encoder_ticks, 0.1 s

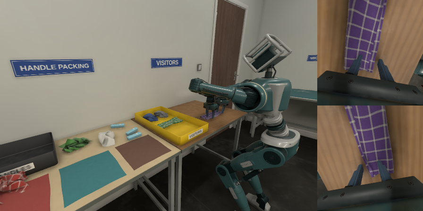R joints 84 40 -94 119 -99 78 -10, 384 -99 804, 6 12 -99, 100 0 6, 41. L joints 104 32 -116 117 -87 62 -9, 375 77 805, 1 -12 -99, -100 1 -1, 46. Torso joints 286. Base. Camera -278 1157 1287, 75 -58 -30, -62 -79 -2
3008,2508,982,3405,920,2937,1929,41,3236,2409,731,3384,1064,2748,1949,46,286,0,0,2048

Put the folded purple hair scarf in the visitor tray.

2996,2507,973,3401,904,2926,1928,41,3225,2408,719,3382,1048,2730,1951,46,287,0,0,2048
